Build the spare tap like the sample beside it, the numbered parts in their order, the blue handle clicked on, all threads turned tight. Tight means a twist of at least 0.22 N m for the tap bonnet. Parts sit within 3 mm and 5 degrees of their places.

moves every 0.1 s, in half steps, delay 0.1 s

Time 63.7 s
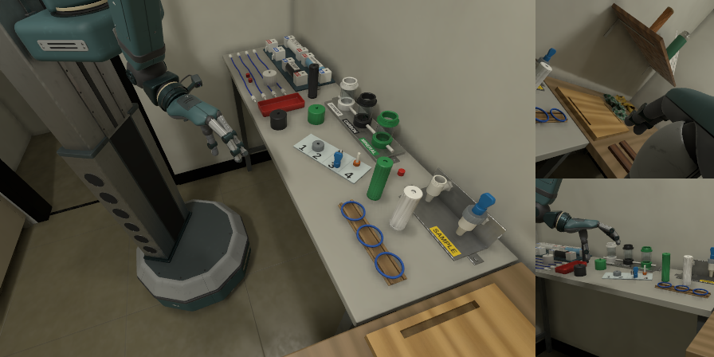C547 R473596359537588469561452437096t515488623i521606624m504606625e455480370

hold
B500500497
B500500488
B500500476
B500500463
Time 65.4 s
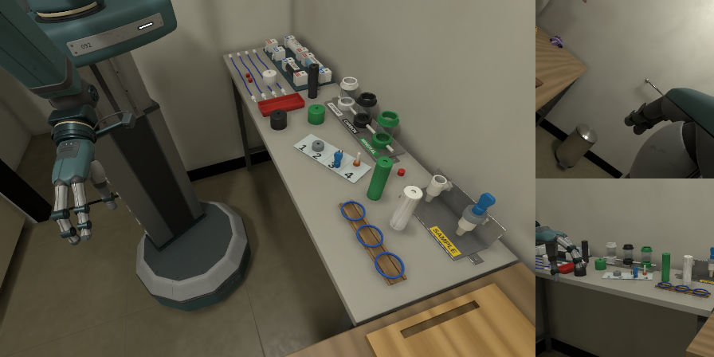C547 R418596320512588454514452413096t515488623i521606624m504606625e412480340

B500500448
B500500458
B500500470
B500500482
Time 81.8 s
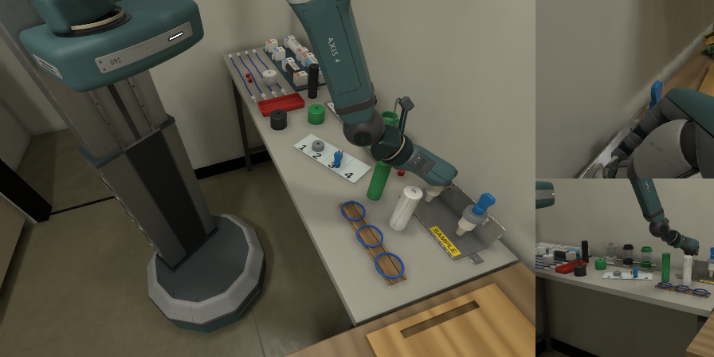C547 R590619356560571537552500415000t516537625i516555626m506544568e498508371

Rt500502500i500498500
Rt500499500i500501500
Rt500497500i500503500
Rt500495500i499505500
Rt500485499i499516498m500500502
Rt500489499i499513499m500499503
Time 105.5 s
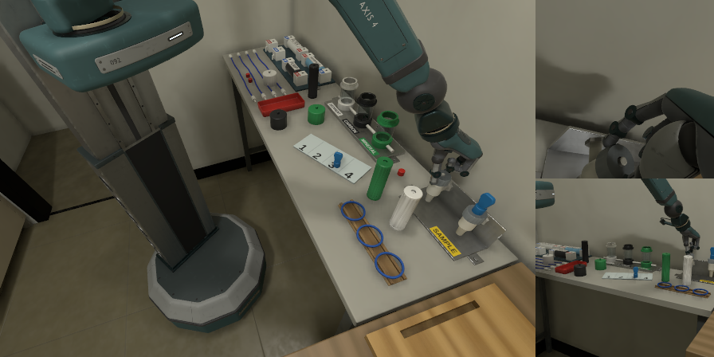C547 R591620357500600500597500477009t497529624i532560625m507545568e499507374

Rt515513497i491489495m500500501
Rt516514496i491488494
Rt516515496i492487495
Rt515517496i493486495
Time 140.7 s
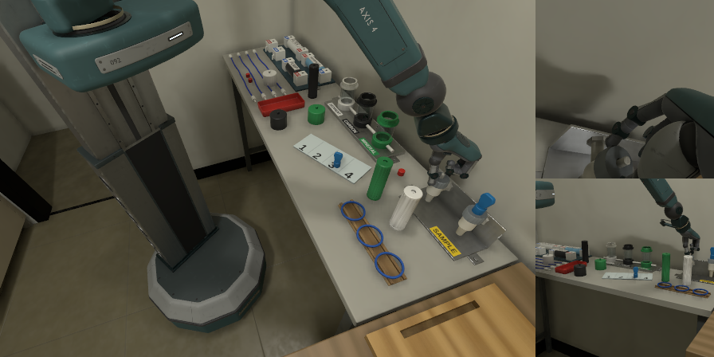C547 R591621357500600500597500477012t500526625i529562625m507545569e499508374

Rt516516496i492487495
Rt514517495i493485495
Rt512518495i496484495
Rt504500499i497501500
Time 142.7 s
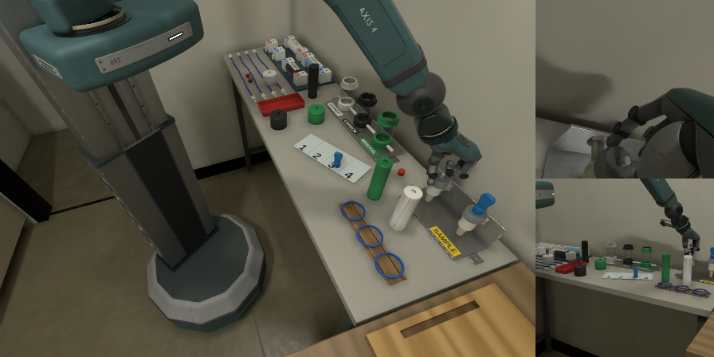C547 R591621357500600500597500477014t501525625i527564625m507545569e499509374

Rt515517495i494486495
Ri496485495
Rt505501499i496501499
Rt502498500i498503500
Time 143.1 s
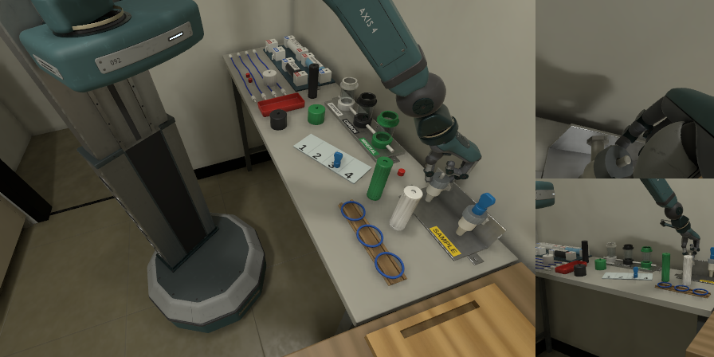C547 R591621357500600500597500477019t511522624i518568625m507545569e499509374

Rt501496500i499505500
Rt499497500i502503500
Rt491500500i509501500
Rt484505500i515496500
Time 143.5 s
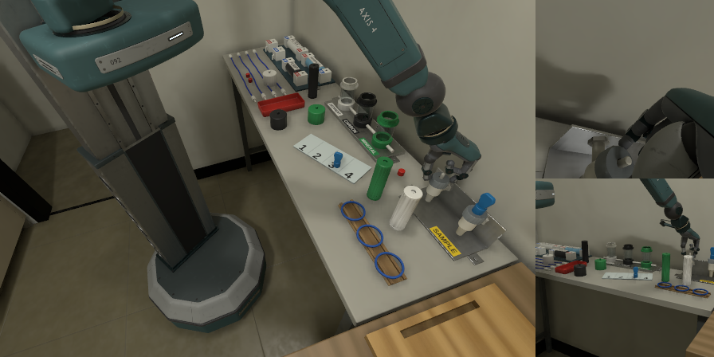C547 R591621357500600500597500477025t514519624i515572625m507545569e499509374

Rt483509500i517492500
Rt489510500i510491500
Rt500512500i501489499
Rt509515499i493485497
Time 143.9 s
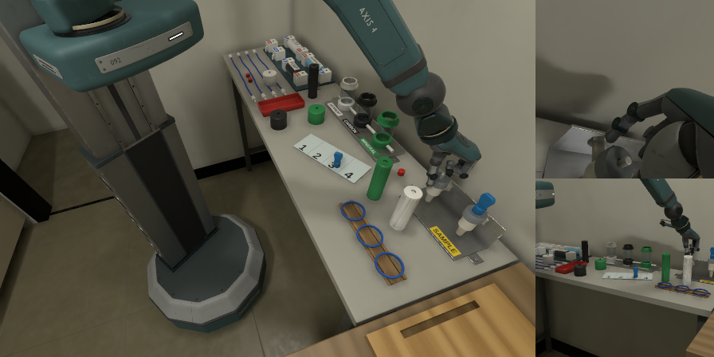C547 R591621357500600500597500477016t495525625i534566625m507545569e499509374

R500500500t513517498i491484495
Rt515511499i492488496
Rt515510499
Rt516511498i492489495
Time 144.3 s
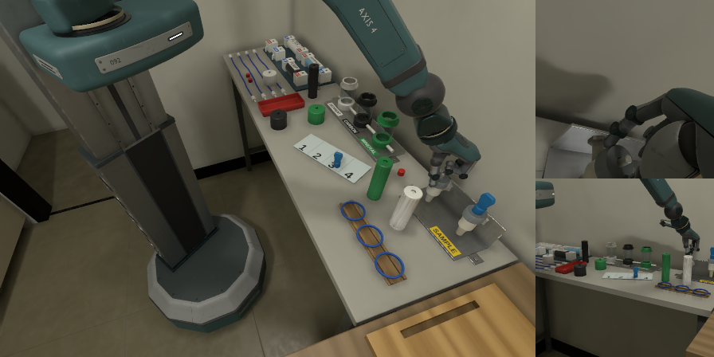C547 R591621357500600500597500477009t497529624i531560625m507545569e499509374

Rt516513498i492489495
Rt516514497i492489495
Rt516515496i492488495
Rt515516496i492486495
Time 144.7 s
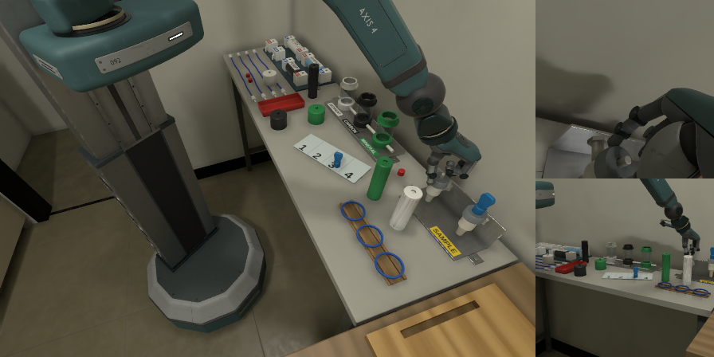C547 R591621357500600500597500477015t503524624i526565625m507545569e499509374

Rt514517495i494485495
Ri497484495
Rt504500499i497502499
Rt503497500i499505500
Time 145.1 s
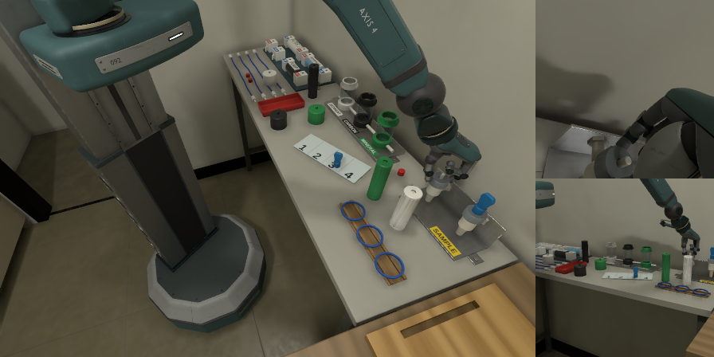C547 R591621357500600500597500477020t512522624i516568625m507545569e499509374

Rt501496500i500505500
R499500498t495498500i506502500
Rt486502500i513498500
Rt482507500i517493500
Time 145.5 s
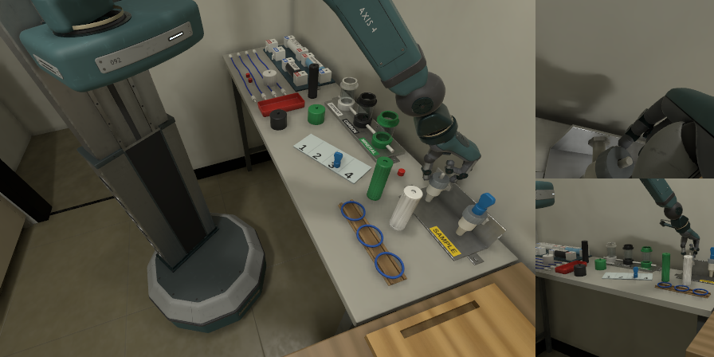C547 R591621357500600500597500477026t513518624i517573625m507545569e499509374

Rt485509500i513492500
R500500500t495511500i504490499
Rt506514499i496487497
Rt513517499i492484496
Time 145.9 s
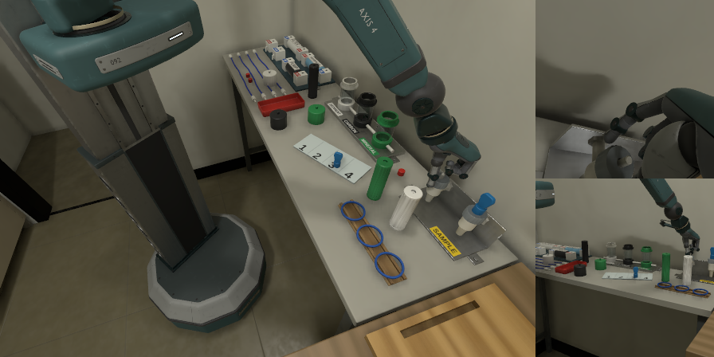C547 R591622357500600500597500477013t494526624i534564625m507545569e499509374

Rt516511500i493488497
Ri492489496
Rt515511498
Rt515512498i491489495
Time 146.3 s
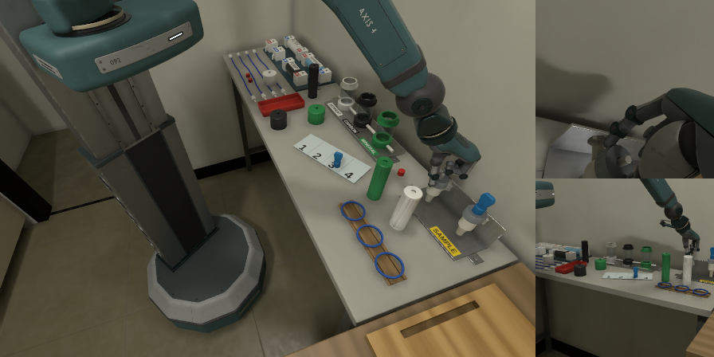C547 R591622357500600500597500477009t498529625i532560625m507545569e499509374

Rt516513497i491489495
Rt517514497i491489495
Rt518515496i493487495
Rt518516496i494487495
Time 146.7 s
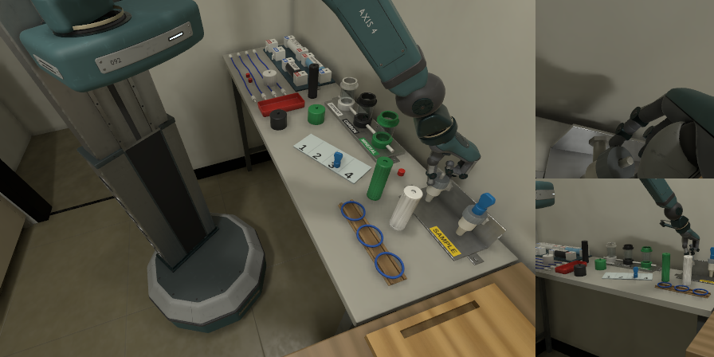C547 R591622357500600500597500477015t500525624i524565625m507545569e499509374

Rt518517496i495486495
Rt512499501i494503500
Rt511496501i496505500
Rt508496500i498506500
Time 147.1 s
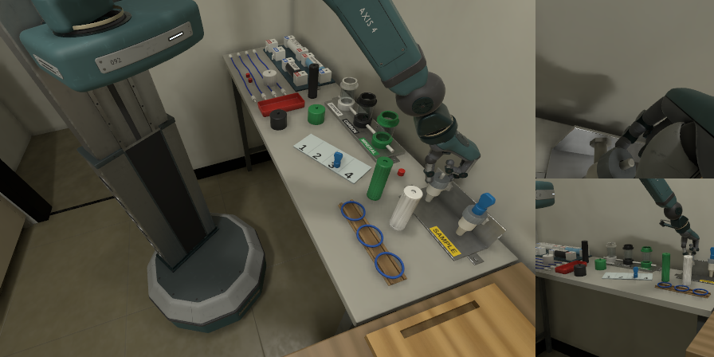C547 R591622358500600500598500478019t507522624i517568625m507545569e499509375

Rt500498500i503503500
Rt490501500i511500500
Rt483505500i516495500
Rt483509500i516492500
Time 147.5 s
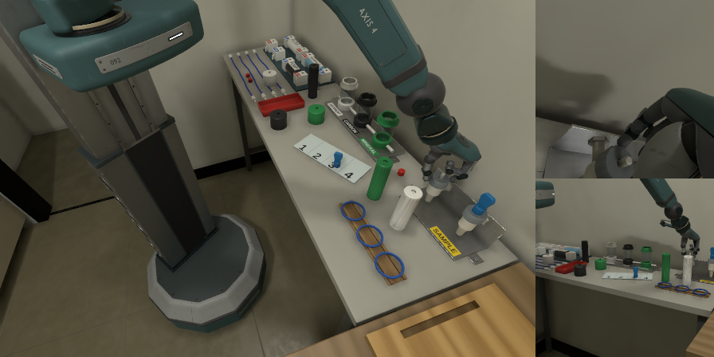C547 R591622357500600500597500477025t510518624i520573625m507545569e499509374

Rt491510500i508491500
Rt502513499i499488498
Rt511516499i492485496
Rt513516498i491485495
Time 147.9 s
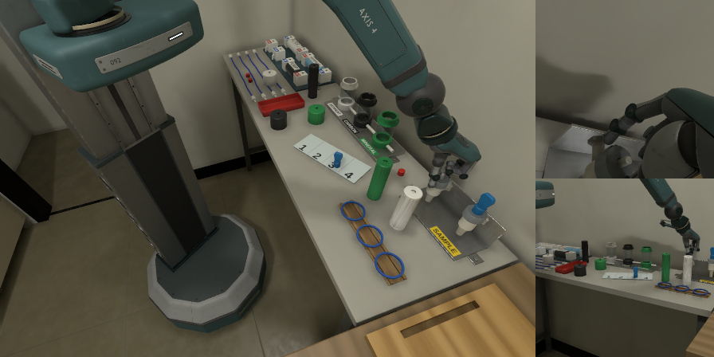C547 R591622357500600500597500477010t495528624i533562625m507545569e499509374

Rt515510500i493489496
Rt515510499i492489496
Rt516511498i492489495
Rt517511498i491489495
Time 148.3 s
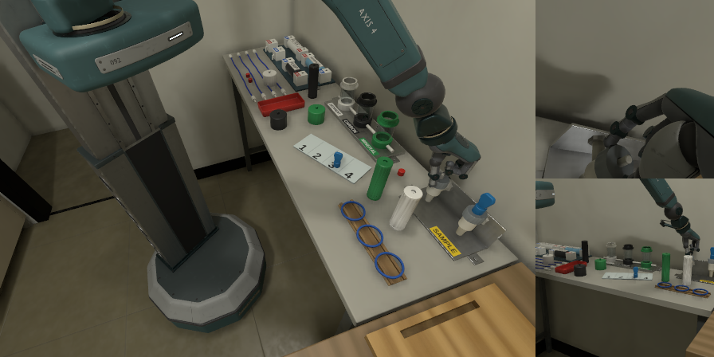C547 R591622357500600500597500477009t497529624i531561625m507545569e499509374

Rt519512497i492489495
Rt520513497i491489495
Rt521514497
Rt522515497i494488495
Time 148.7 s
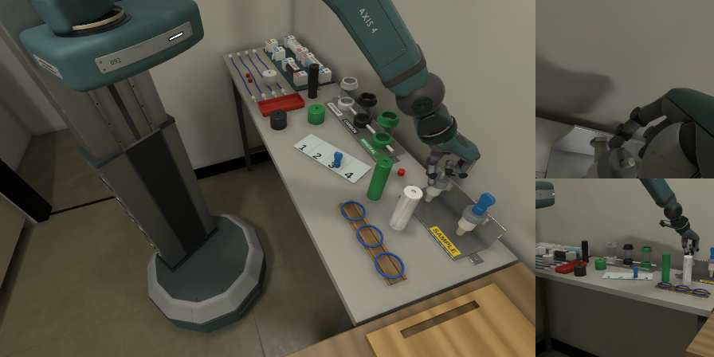C547 R591622358500600500598500478013t497526622i524563625m507545569e499509375

Ri496487496
Rt511497501i495506501
R498498482t503494500i496509500
Rt498493500i499509500
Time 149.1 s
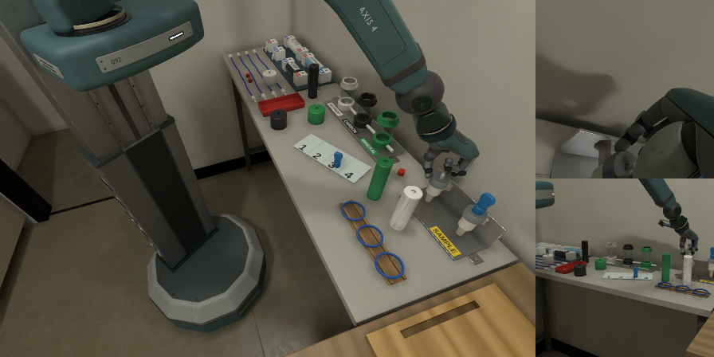C547 R591622359499600500598501478016t515524624i517565625m507545569e500509375

Rt491498500i507503500
R498502501t484503500i514497500
R499502503t482508500i517492500
Rt487510500i511491500
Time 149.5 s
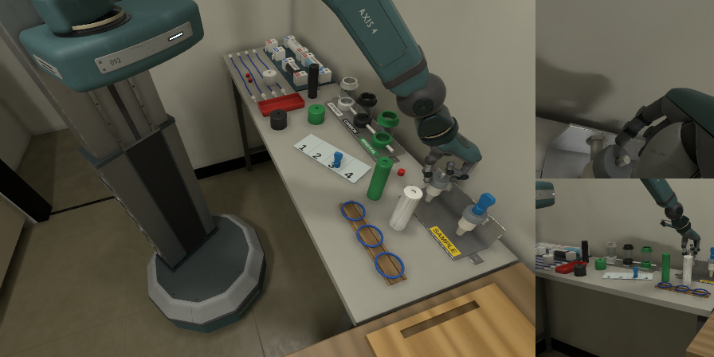C547 R591621356500600500597500477025t509518624i520573625m507545569e499509374

R500500500t498511500i503490499
Rt508515499i494486497
Rt513516499i491484496
Rt515511500i492489496
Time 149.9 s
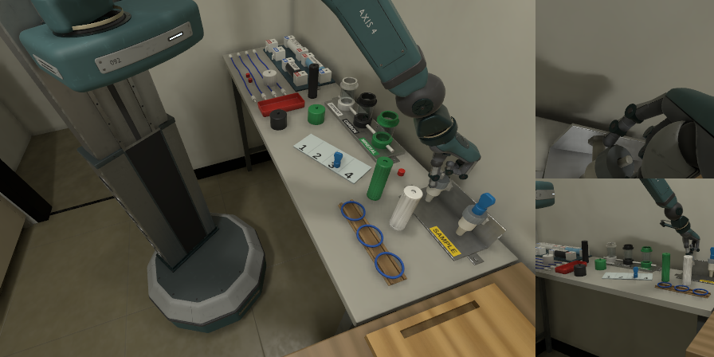C547 R591622357500600500597500477008t495529624i532560624m507545569e499509374

R499498498t516510500
Rt516511499i493489495
Rt517511498i492489495
Rt518511497i491489495
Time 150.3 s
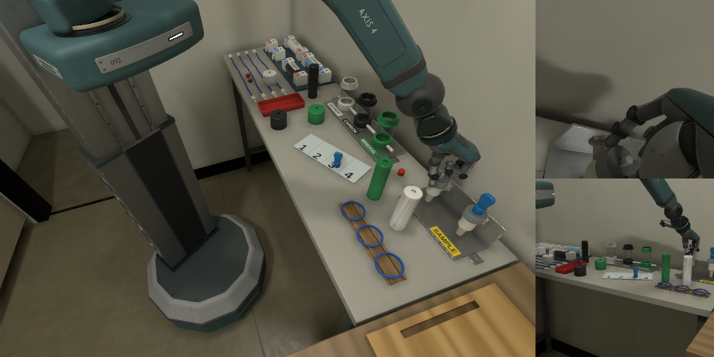C547 R591622357500600500597500477009t497529624i530561625m507545569e499509374

Rt520512497i491489495
R500498496t521513497i492488495
Rt522514498i493488496
hold
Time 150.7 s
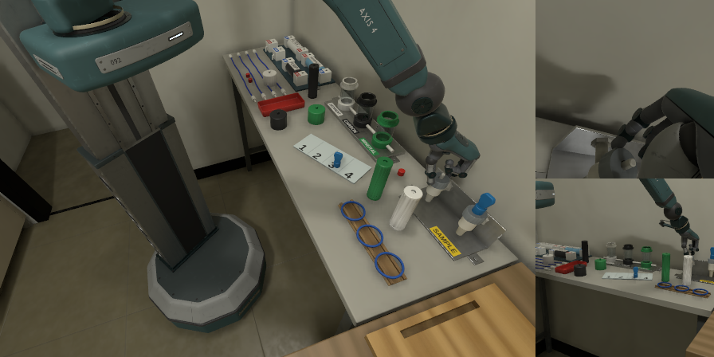C547 R591622358500600500598500478016t501524623i521564625m507545569e499509375

Rt514515497i497489496
Rt508506499i497497499
R498500482t502495500i497507500
Rt502494500i498509500
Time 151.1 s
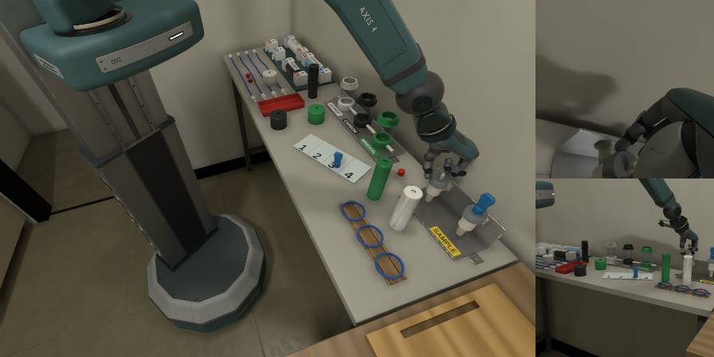C547 R591622359499600500598501478017t513523624i517566625m507545569e500509375

hold
hold
R498500501
hold
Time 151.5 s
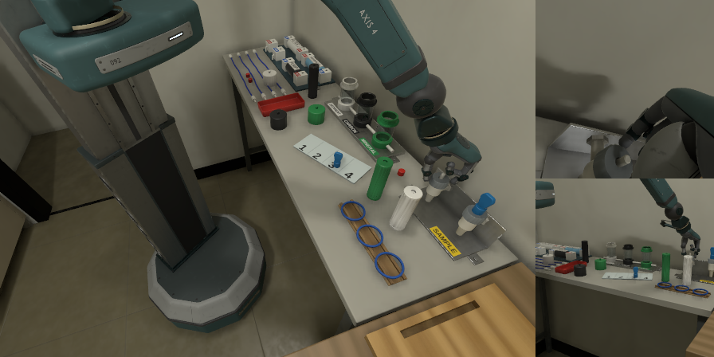C547 R591622356500600500597500477026t515518624i515574625m507545569e499509374

R499498503m500500501
Rt500501501i500501501m499499505
R501500502
Rt500499500i500502500
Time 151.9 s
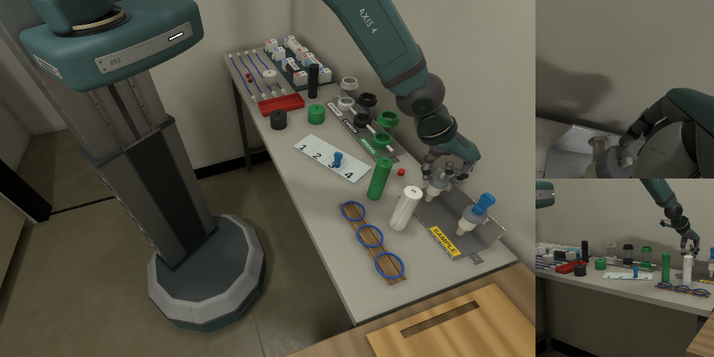C547 R591622357500600500597500477026t515518624i515575625m506544572e499509374

R500500496
R498500497
R499502498t500499500i500501500
hold
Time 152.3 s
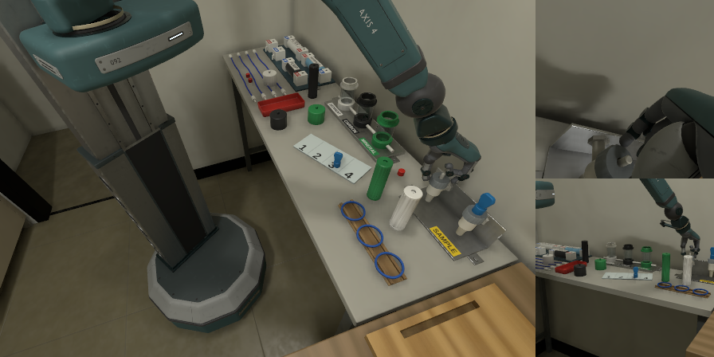C547 R591622357500600500597500477028t515517624i515576625m506544574e499509374

R500502500
hold
R500502500
hold
hold
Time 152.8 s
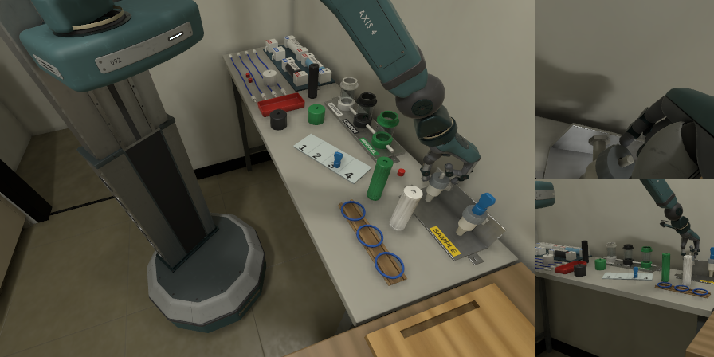C547 R591622357500600500597500477029t515517624i515577625m506544574e499510374

R500500500
R500502500
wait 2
R499500498
R499502498
hold
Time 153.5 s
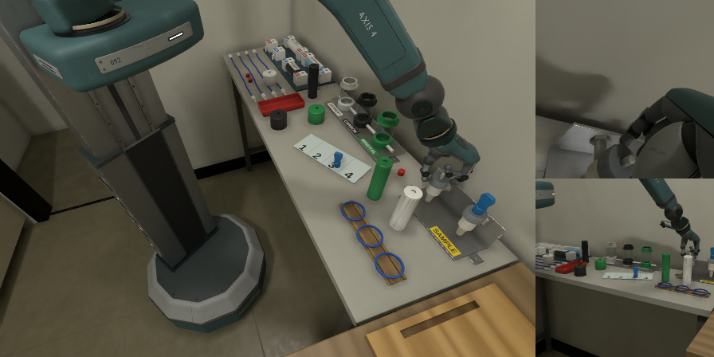C547 R591623357500600500597500477029t515517624i515577625m506544574e499510374

hold
hold
R500498500
R500496500
R500494500
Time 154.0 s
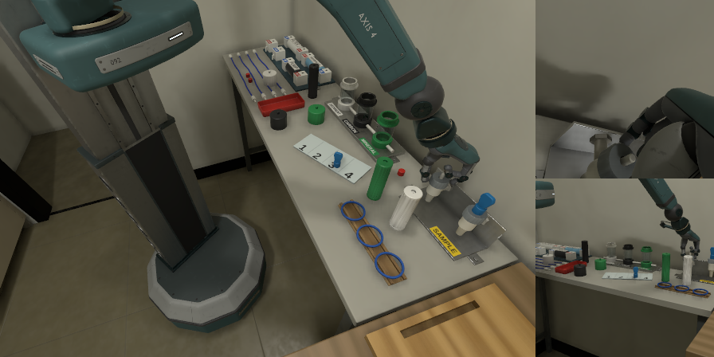C547 R591623357500600500597500477029t515517624i515577625m506544574e499510374

hold
R498496501
R498496501
hold
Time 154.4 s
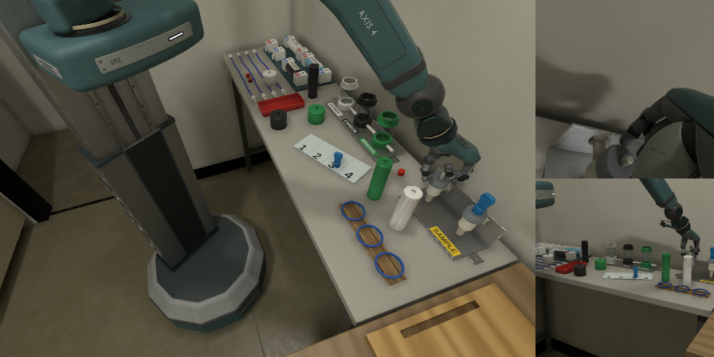C547 R591622357500600500597500477029t515517624i515577625m506544574e499509374

hold
hold
Rt501505500i500496500
hold
Rt500505500i500496500
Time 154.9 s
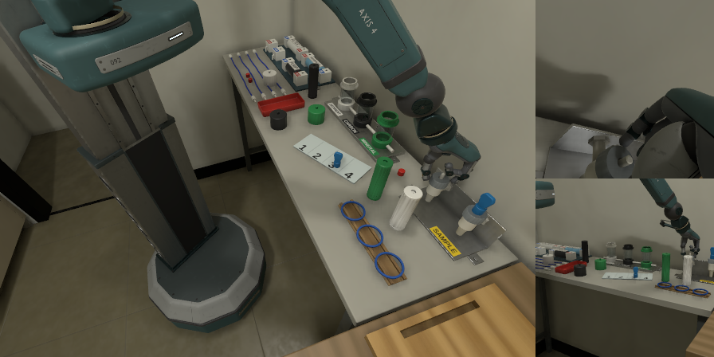C547 R591622357500600500597500477027t515518624i515576625m506544574e499509374

Rt500504500i500496500
Rt500499500i500496500
Rt500498500i500496500
Rt499500500i499500500
Rt500507499i500495499
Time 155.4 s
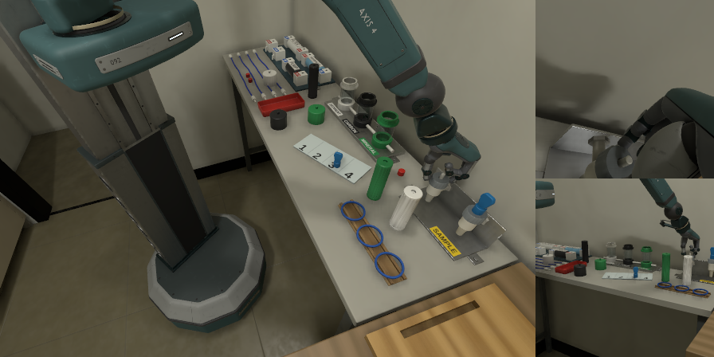C547 R591622357500600500597500477023t515520624i515571625m506544574e499509374

Rt501513498i501490498m501500497
Rt501517496i502485496
Rm500500497
Rt501516496i502485496m500500497
Rt501516497m500500497
Rm500500497
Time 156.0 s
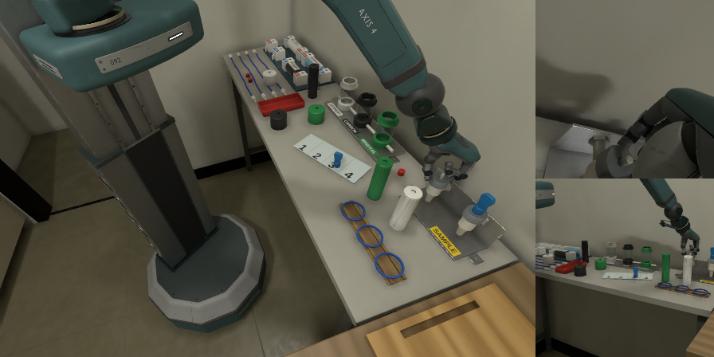C547 R591622357500600500597500477019t515522624i516569625m506544570e499509374

Rm500500497
hold
Rm500500497
hold
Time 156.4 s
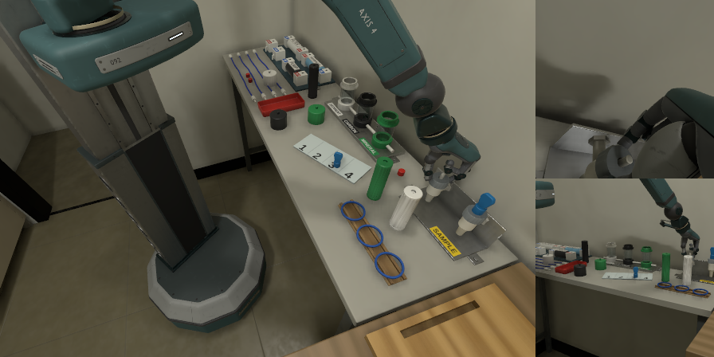C547 R591622357500600500597500477019t515522624i516569625m506544566e499509374

hold
Rm500501498
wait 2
Rt501508499i501493499
Rt500499500i500499500m500499501
Rt500498500i500502500
Rt500496500i500504500
R500500500t500494500i500507500m500500503
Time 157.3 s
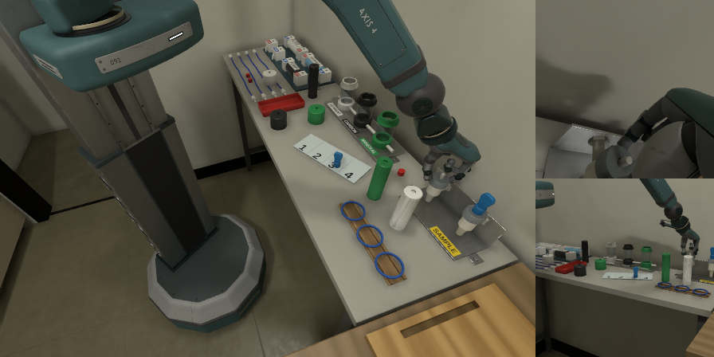C547 R591622357500600500597500477022t515520625i516571625m507544563e499509374

Rm500500506
Rt500497500m500500506
Ri500502500m500500506
Rm500500505
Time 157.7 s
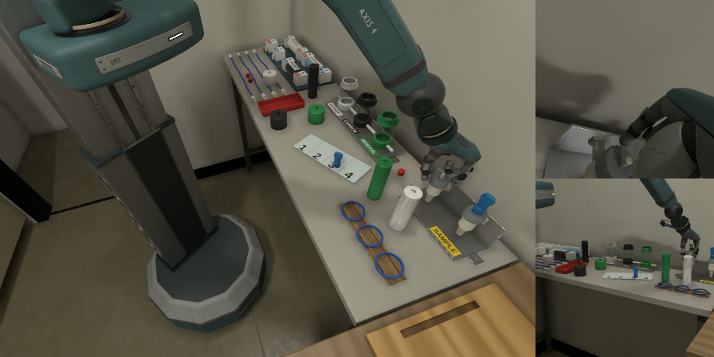C547 R591622357500600500597500477030t515515625i516577625m507544569e499509374

hold
R498488501
R497466502500498500500
R487454517494492499500t500506500i500495500m500500501
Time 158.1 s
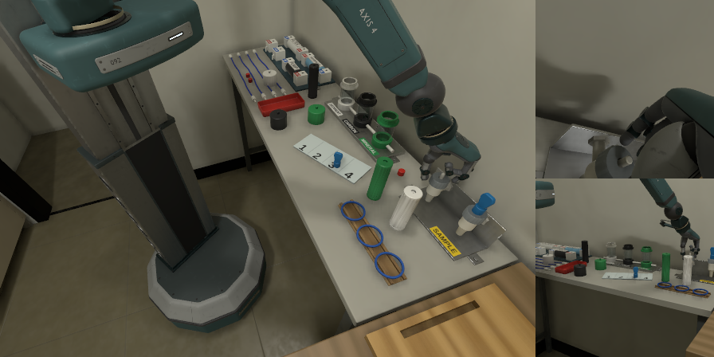C547 R591621357500600500597500477031t515515624i516578625m506544574e499508374

R470458540490482499500
R458466557486474500500t500505500
R452470567483470499500t500505500i500496500
R447476570483468499500t500504500i500496500
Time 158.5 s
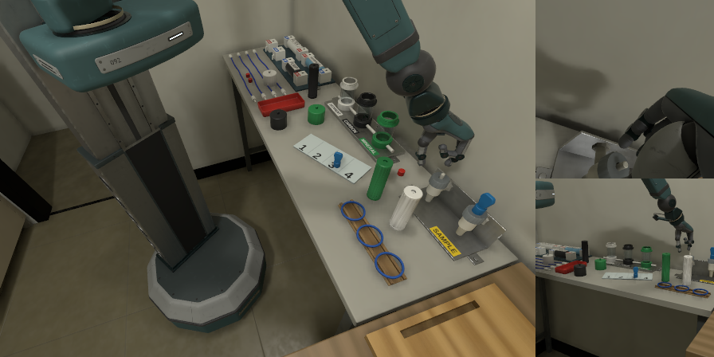C547 R586612363501600494599498488024t515520625i516574625m506544574e498495378

R447482570483468499500i500498500
R445490567482468497500t500507499i500493499m500500498
R440500563482468497500t500503499i500497499m500500499
R432516557482468497500t500508498i500492498m500500498
